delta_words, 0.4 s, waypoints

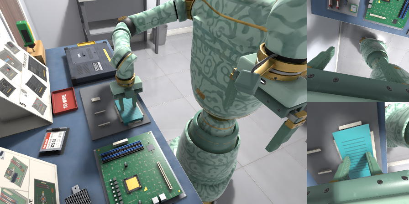R -91 547 565, 0 100 1, 91 0 41, 40. L 193 285 255, 0 100 0, -40 0 92, 110. Base. Camera 588, 1 68 73, 100 -2 0

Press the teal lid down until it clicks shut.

R left 1 down 12 tipaway 0 L right 0 B500500500
